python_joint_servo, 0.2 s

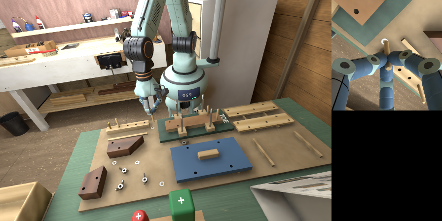R joints 32 20 107 5 47 40, 386 -244 129, 0 0 -100, 26 -97 0, 3, tips 0 -8 146, 9 5 146, -8 4 146. Torso joints 285. Base. Camera 917 -214 522, -79 5 -61, 14 98 -11
arm.servo_j([0.555, 0.348, 1.873, 0.088, 0.813, 0.698])
arm.gripper.move(0.003)
arm.move_thumb(0.000, -0.008, 0.146)
arm.move_index(0.009, 0.005, 0.146)
arm.move_middle(-0.008, 0.004, 0.146)
torso.move(0.285)
base.move(0.000, 0.000, 0.000)

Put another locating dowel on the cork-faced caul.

arm.servo_j([0.446, 0.320, 1.900, 0.081, 0.811, 0.810])
arm.gripper.move(0.000)
arm.move_thumb(0.000, -0.001, 0.143)
arm.move_index(-0.001, 0.000, 0.140)
arm.move_middle(0.002, -0.001, 0.140)
